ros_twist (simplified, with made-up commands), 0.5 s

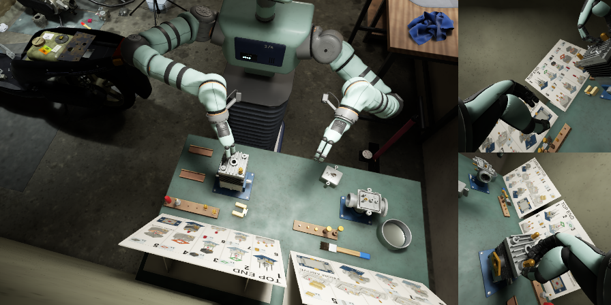R 539 -19 207, 0 -1 -100, 86 51 -1, 20, tips 13 23 104, 20 55 106, 5 55 105. L 508 260 242, 41 -13 -90, -86 26 -43, 37, tips 12 -14 105, 17 -64 105, 4 -64 106. Base. Camera 933 93 969, -45 -12 -89, -24 97 -1

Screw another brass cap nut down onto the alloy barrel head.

right_twist: {linear: {x: 0.002, y: 0.001, z: -0.001}, angular: {x: 0.00, y: 0.00, z: 2.07}}
right_gripper: {position: 0.007}
right_thumb: {thumb_x: 0.000, thumb_y: 0.009, thumb_z: 0.001}
right_index: {index_x: -0.002, index_y: -0.017, index_z: -0.002}
right_middle: {middle_x: 0.001, middle_y: -0.011, middle_z: 0.000}
left_twist: {linear: {x: 0.000, y: -0.001, z: 0.000}, angular: {x: 0.00, y: 0.00, z: 0.00}}
left_gripper: {position: 0.037}
left_thumb: {thumb_x: 0.000, thumb_y: 0.000, thumb_z: 0.000}
left_index: {index_x: 0.000, index_y: 0.000, index_z: 0.000}
left_middle: {middle_x: 0.000, middle_y: 0.000, middle_z: 0.000}
cmd_vel: {linear: {x: 0.000, y: 0.000}, angular: {z: 0.000}}
